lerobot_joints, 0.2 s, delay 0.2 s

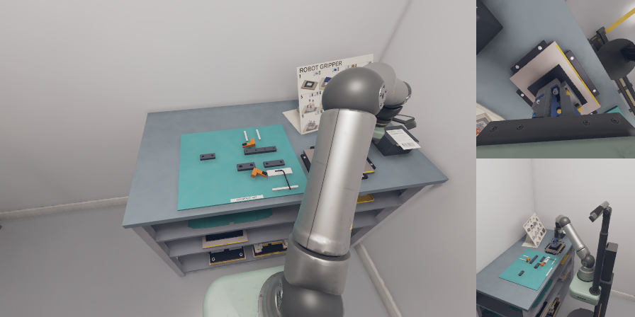R joints 19 43 -38 82 28 64 61, 473 -403 111, 0 0 -100, -85 53 0, 14. Torso joints 531. Base. Head -9 49. Camera 10 138 660, 65 -10 -75, -15 -99 0
{"j1.pos": 18.9, "j2.pos": 42.8, "j3.pos": -38.2, "j4.pos": 82.3, "j5.pos": 27.5, "j6.pos": 64.5, "j7.pos": 60.6, "grip.pos": 13, "t1.pos": 530.6, "forward.pos": 0.0, "left.pos": 0.0, "turn_left.pos": 0.0, "pan.pos": -8.7, "tilt.pos": 48.7}

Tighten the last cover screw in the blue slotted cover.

{"j1.pos": 25.3, "j2.pos": 39.6, "j3.pos": -27.4, "j4.pos": 82.4, "j5.pos": 19.3, "j6.pos": 62.5, "j7.pos": 19.3, "grip.pos": 13, "t1.pos": 530.6, "forward.pos": 0.0, "left.pos": 0.1, "turn_left.pos": 0.0, "pan.pos": -8.8, "tilt.pos": 48.7}
